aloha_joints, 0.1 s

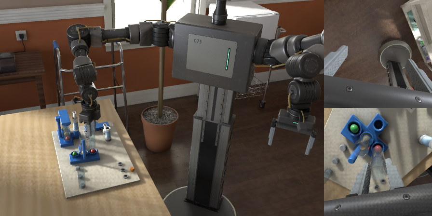R joints 89 62 -109 108 -71 -6 40, 440 -436 153, 0 0 -100, -100 -9 0, 29. L joints -42 137 39 108 -66 27 145, 489 392 378, 0 0 -100, 0 -100 0, 110. Torso joints 904. Base. Camera 1552 354 1091, -79 -32 -52, -39 92 4
[-0.738, 2.384, 0.676, 1.885, -1.154, 0.464, 2.531, 1.00, 1.557, 1.081, -1.905, 1.877, -1.240, -0.108, 0.691, 0.27, 0.904, 0.000, 0.000, 0.000]

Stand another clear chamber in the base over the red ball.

[-0.739, 2.384, 0.676, 1.883, -1.153, 0.464, 2.530, 1.00, 1.536, 1.067, -1.909, 1.854, -1.227, -0.112, 0.682, 0.25, 0.904, 0.000, 0.000, 0.000]
